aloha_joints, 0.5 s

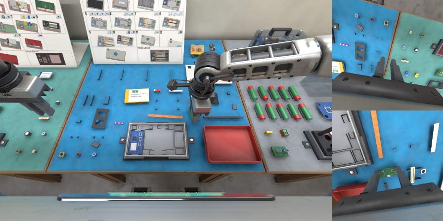R joints 82 32 -108 107 -104 71 -14, 382 -100 18, 0 0 -100, 100 5 0, 47. L joints 86 84 -96 123 84 -82 39, 333 352 112, 0 1 -100, 1 100 1, 17. Torso joints 417. Base. Head 0 58. Camera 109 0 473, 53 0 -85, 0 -100 0
[1.501, 1.466, -1.675, 2.147, 1.467, -1.437, 0.676, 0.15, 1.424, 0.553, -1.880, 1.862, -1.808, 1.241, -0.251, 0.43, 0.417, 0.000, 0.000, 0.000, 0.000, 1.013]

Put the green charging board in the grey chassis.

[1.501, 1.465, -1.675, 2.147, 1.467, -1.437, 0.675, 0.15, 1.472, 0.508, -1.832, 2.056, -1.793, 1.336, -0.009, 0.38, 0.417, 0.000, 0.000, 0.000, 0.000, 1.011]
